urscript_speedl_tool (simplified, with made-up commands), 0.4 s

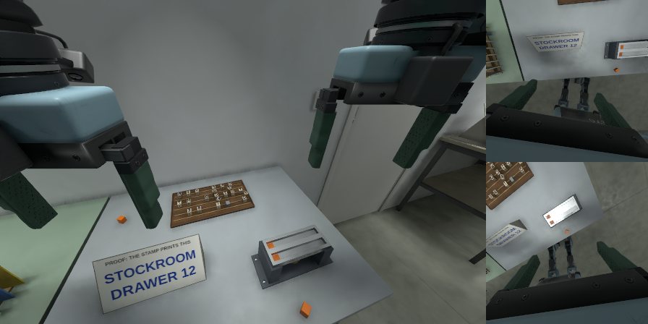R 158 110 188, 0 100 0, 100 0 0, 110. L -157 138 116, 0 100 0, 100 0 0, 110. Base. Head 0 32. Camera 503, 0 53 85, 100 0 0

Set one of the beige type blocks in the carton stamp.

right: speedl(in_tool([0.000, 0.000, 0.000, 0.00, 0.00, 0.00]), a=5)
right: rq_move(0)
left: speedl(in_tool([0.000, 0.000, 0.000, 0.00, 0.00, 0.00]), a=5)
left: rq_move(0)
set_base([0.056, -0.048, -0.550])
set_head([0.00, 0.00])
